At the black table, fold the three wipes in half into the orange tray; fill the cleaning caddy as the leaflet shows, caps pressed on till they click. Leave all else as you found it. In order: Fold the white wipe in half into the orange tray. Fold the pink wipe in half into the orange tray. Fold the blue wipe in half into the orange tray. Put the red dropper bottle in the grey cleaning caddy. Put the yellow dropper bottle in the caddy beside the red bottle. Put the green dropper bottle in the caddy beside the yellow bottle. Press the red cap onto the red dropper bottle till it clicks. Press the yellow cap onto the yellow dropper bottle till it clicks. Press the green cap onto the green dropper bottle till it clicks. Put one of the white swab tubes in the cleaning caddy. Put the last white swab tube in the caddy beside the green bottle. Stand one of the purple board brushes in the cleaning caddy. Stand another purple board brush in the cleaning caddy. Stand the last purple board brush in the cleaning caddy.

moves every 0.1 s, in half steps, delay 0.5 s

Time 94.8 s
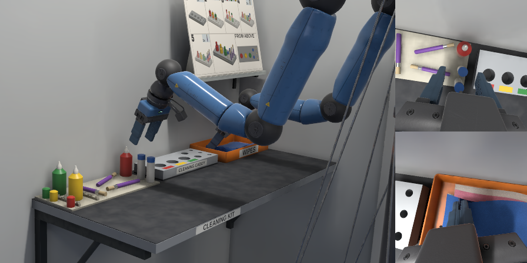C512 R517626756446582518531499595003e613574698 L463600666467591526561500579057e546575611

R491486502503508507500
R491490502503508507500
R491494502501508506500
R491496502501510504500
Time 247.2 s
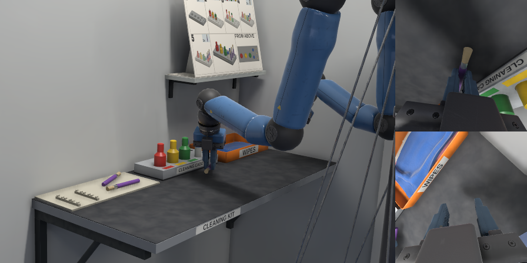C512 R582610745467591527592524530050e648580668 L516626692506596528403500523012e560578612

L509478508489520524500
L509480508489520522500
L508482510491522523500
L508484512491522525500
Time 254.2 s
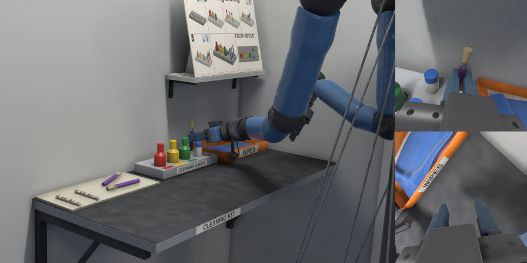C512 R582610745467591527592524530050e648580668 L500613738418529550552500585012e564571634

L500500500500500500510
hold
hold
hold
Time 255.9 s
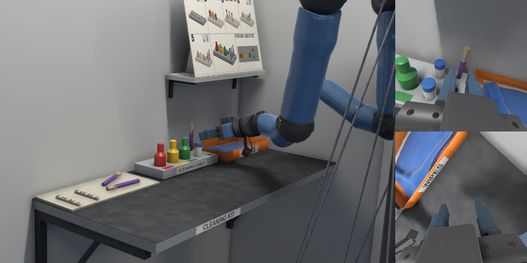C512 R582610745467591527592524530050e648580669 L513607728419533548549496587022e570577620

L466494427504480470500
L460496426504480472500
L458498430504480472500
L458502436504480470500
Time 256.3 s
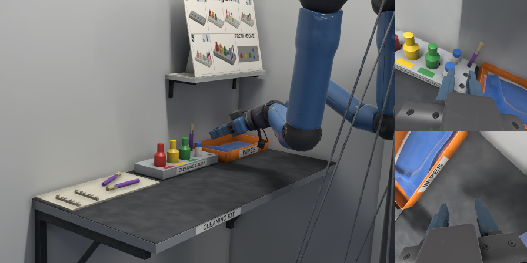C512 R582610745467591527592524530050e648580668 L517603715421547539537486592025e571579611

L457504440504480470503
L457506444504480472500
L454506447504480472500
L453506449504480470500
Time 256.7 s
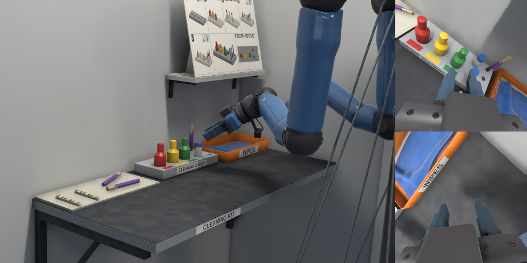C512 R582610745467591527592524530050e648580668 L510602698428563530518476595025e570580604

L452506449504482470500
L451508451504482472500
L451508451504480472500
L451508453504480470500
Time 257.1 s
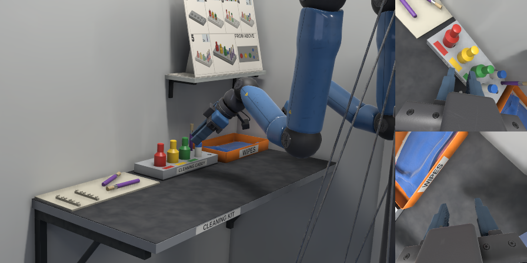C512 R582610745467591527592524530050e648580668 L500604685440577522498471596025e568580603

L450508455504480470500
L450508455504480472500
L450510455504482472500
L448512456504482470500
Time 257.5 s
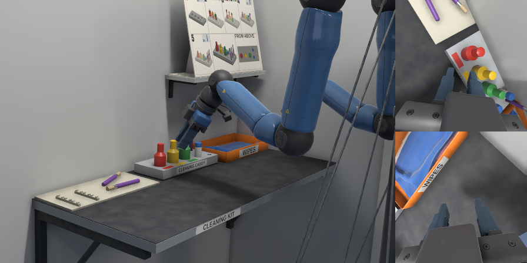C512 R582610745467591527592524530050e648580668 L489605674456588518477470593028e562579606

L447514458504480470500
L445520460504480472500
L445526460504480472500
L447532462504482470500
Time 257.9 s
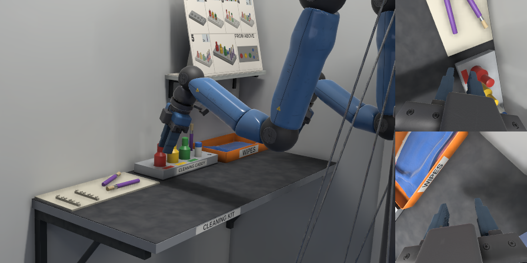C512 R582610745467591527592524530050e648580668 L478607664475595516457474587028e551577609

L450536467504482472500
L459538471505482475500
L468540477505484478500
L479538485501488484500
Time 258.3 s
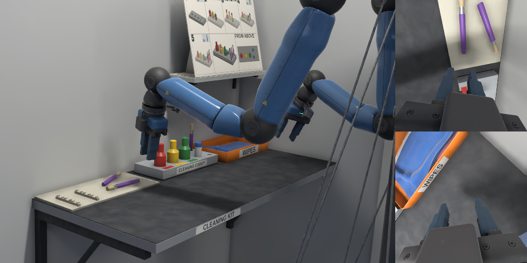C512 R582610745467591527592524530050e648580668 L466612655495598517440483578028e537572611

L488532491500494490500
L495518495501498496500
hold
hold
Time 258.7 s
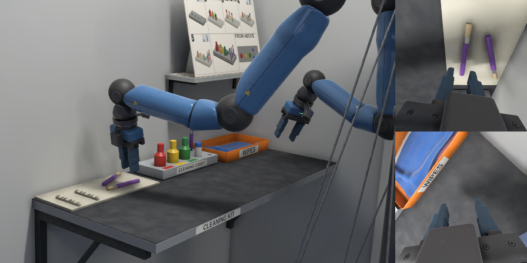C512 R582610745467591527592524530050e648580668 L455620647514597521427495569028e522564610

L500500500
hold
hold
L496502501
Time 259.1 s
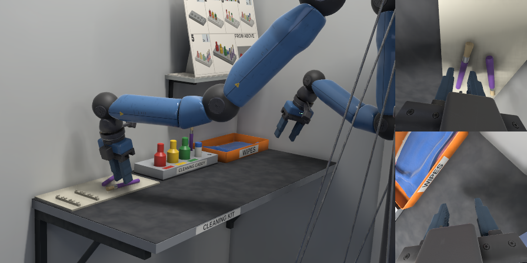C512 R582610745467591527592524530050e648580668 L453626646520595523424500565028e518560610

L494506501
L496506499
L498506500
L500506500
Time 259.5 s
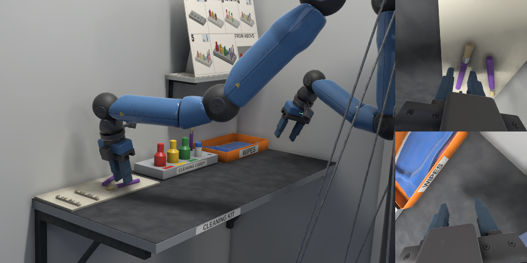C512 R582610745467591527592524530050e648580668 L453626646519596523424500565028e518560610

L500508500
L502508500
L500506500
L500508500
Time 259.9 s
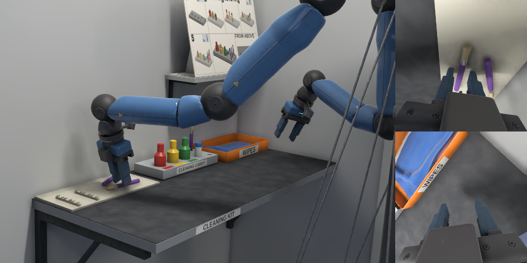C512 R582610745467591527592524530050e648580668 L452627646519595523424500565028e516559611

L500506500
L500500500
hold
L500500500
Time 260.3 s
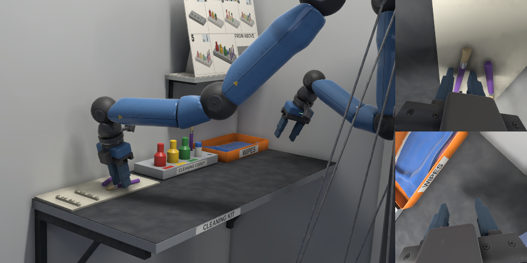C512 R582610745467591527592524530050e648580668 L452629646519596523424500565028e516559611

hold
hold
hold
L500500500500500500472
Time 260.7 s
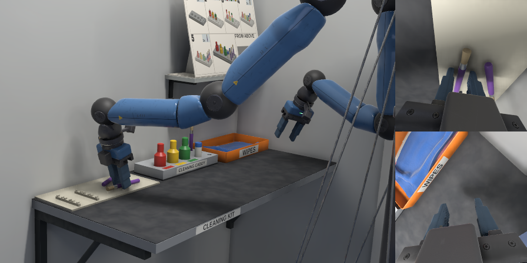C512 R582610745467591527592524530050e648580668 L452629646519596522424500565028e516559611

hold
hold
hold
hold
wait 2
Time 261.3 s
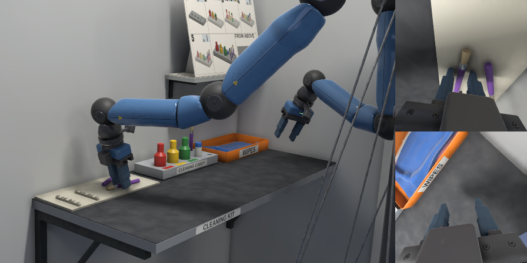C512 R582610745467591527592524530050e648580668 L452629646519596522424500565028e516559611

hold
L504486499500500502500
L507472497499502504500
L513464499500506508500
L520460500499510514500
L532460503498514520500
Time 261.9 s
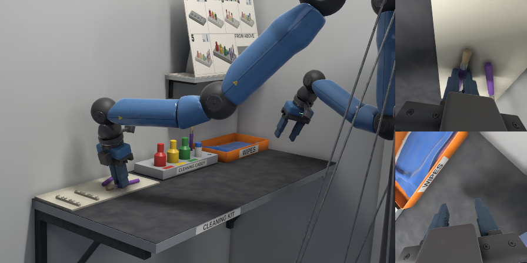C512 R582610745467591527592524530050e648580668 L452629646519596522424500565012e516559611

L541464509497516524500
L550470517495516523500
L555474522495518523500
L556480526497518524500
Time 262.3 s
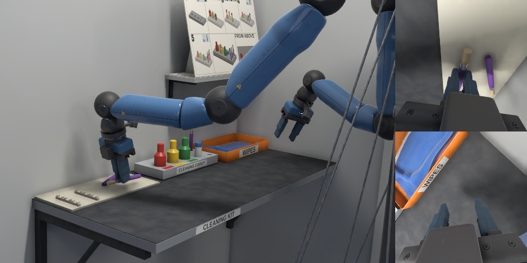C512 R582610745467591527592524530050e648580669 L454623646515597522427496568012e523565610

L555482530497516524500
L553484532497516524500
L552486534497518524500
L548488535497518524500
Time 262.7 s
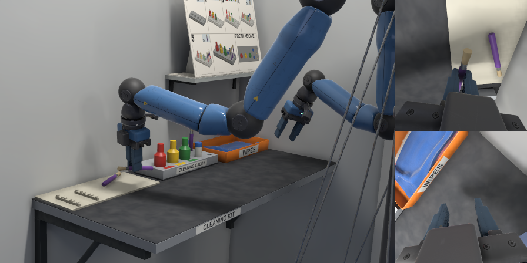C512 R582610745467591527592524530050e648580669 L463616648499598518437486576012e539573608

L546490534497518526500
L546492536499518526500
L545492538499516524500
L547490541497516524500
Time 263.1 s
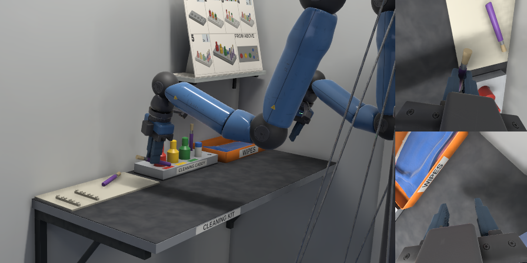C512 R582610745467591527592524530050e648580669 L475612655483597517451477584012e553578606

L546492542497518526500
L546492544497518526500
L543492546499518524500
L541492546499518524500
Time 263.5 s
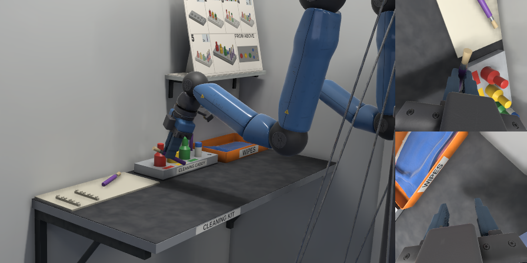C512 R582610745467591527592524530050e648580669 L486609663466592518468471590012e564580602

L540494543497518524500
L538496545497518526500
L535496546497516526500
L535496548497516524500
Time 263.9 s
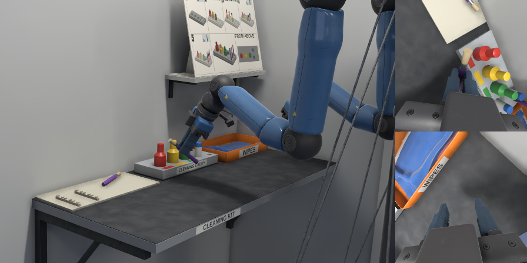C512 R582610745467591527592524530050e648580669 L496607672451585521487469594012e570580597

L532496550497518524500
L532496550499518526500
L530496549499518526500
L529496549497518524500
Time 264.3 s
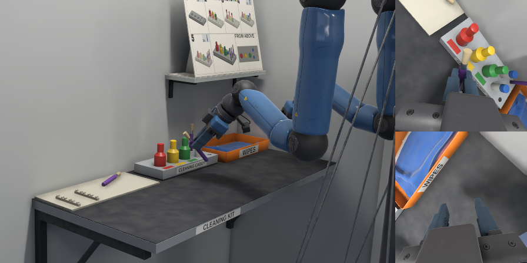C512 R582610745467591527592524530050e648580669 L505606682439574527506470595012e572581595

L529496549497518524500
L527496547497518526500
L525498546497518526500
L521498545497518524500
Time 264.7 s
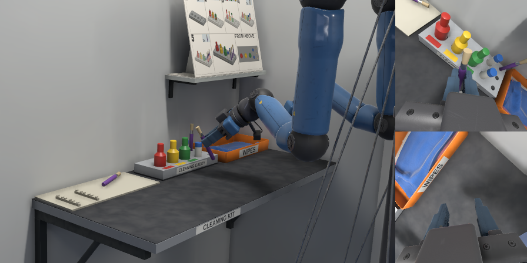C512 R582610745467591527592524530050e648580669 L512605693429562534523475594012e572580597

L517496546497516524500
L504498556497514522500
L488500565498514518500
L472502564499512516500
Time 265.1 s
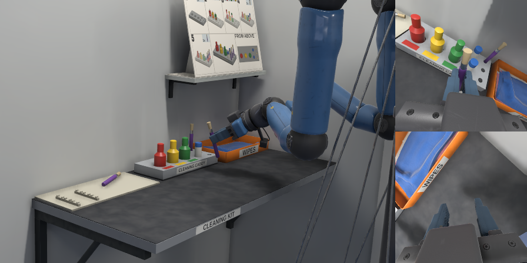C512 R582610745467591527592524530050e648580669 L519605704423548543540484590012e572580600

L463504558499510514500
L458506546
L456506536500502502500
L462506527
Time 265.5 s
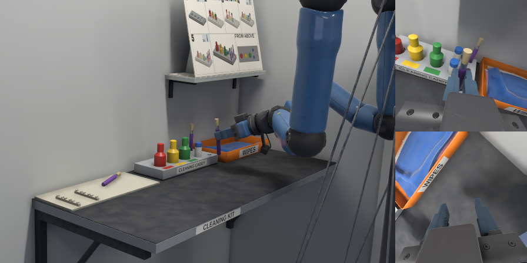C512 R582610745467591527592524530050e648580668 L521604716421535551552495585012e572579608

L472506519
L486502509
hold
hold
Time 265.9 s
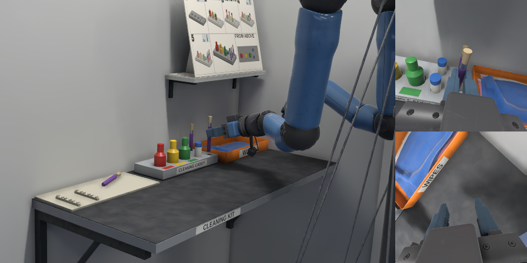C512 R582610745467591527592524530050e648580668 L512605728422529555558500582012e569577619

hold
hold
L500502500
L500506498
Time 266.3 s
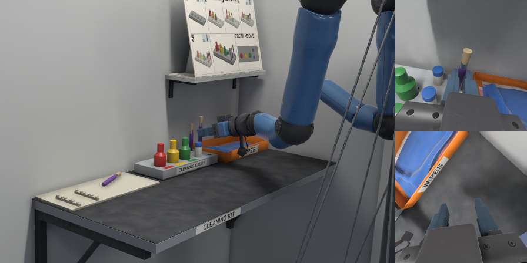C512 R582610745467591527592524530050e648580668 L507606732422529555558500582012e567576622

L500510498
L500510498
L500508500
L500512500
L500514502
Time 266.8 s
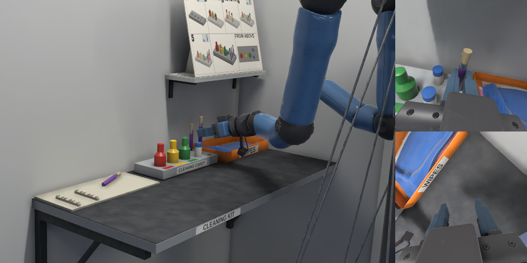C512 R582610745467591527592524530050e648580668 L508607732422529555558500582012e567576622

L500510502
L500508500
L500510498
L500510500
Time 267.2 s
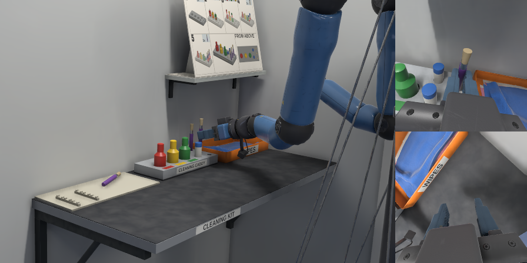C512 R582610745467591527592524530050e648580668 L508609731422529555558500582012e567576622

L500510500
L500510500
L500496500
hold
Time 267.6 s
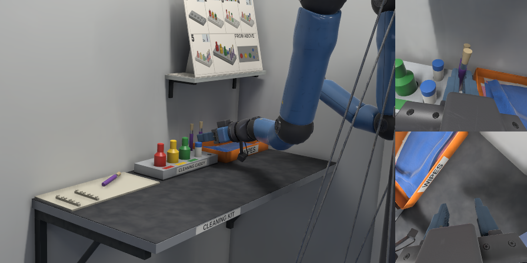C512 R582610745467591527592524530050e648580668 L508612732422529555558500582012e567576623

hold
hold
hold
hold
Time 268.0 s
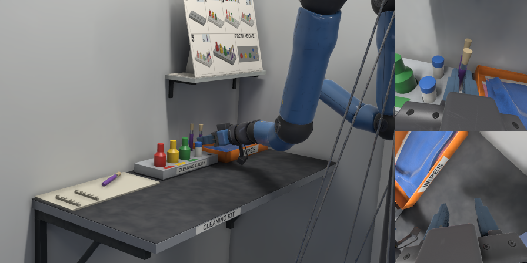C512 R582610745467591527592524530050e648580668 L508613732422529555558500582012e567576623

L500500500500500500510
hold
hold
hold
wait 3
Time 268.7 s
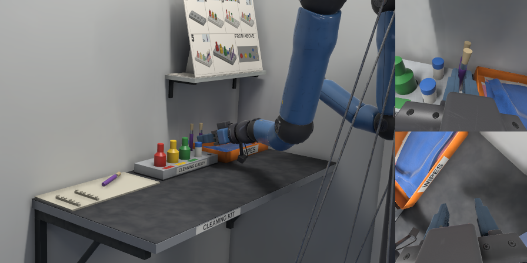C512 R582610745467591527592524530050e648580668 L508612732422529555558500582013e567576623

hold
hold
hold
L511490494
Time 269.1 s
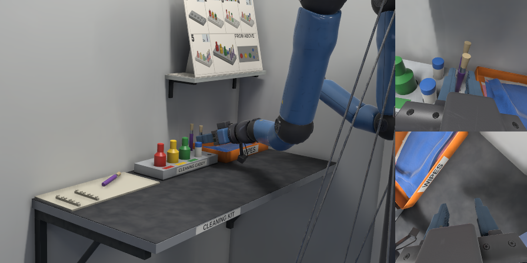C512 R582610745467591527592524530050e648580668 L508612732422529555558500582022e567576623

L524480485
L536474475498502500500
L542472464494504499500
L545476452488508498500
L539482443484512497505
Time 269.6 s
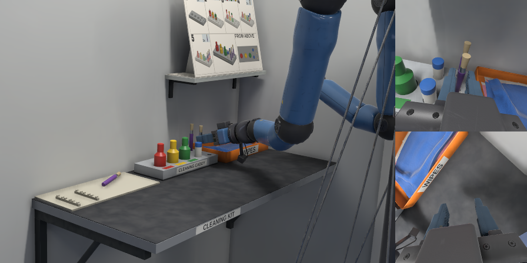C512 R582610745467591527592524530050e648580668 L508612731422529555558500582022e568576622

L523486441478516497500
L506490442474518497509
L490492443472520496500
L478494440472520496512
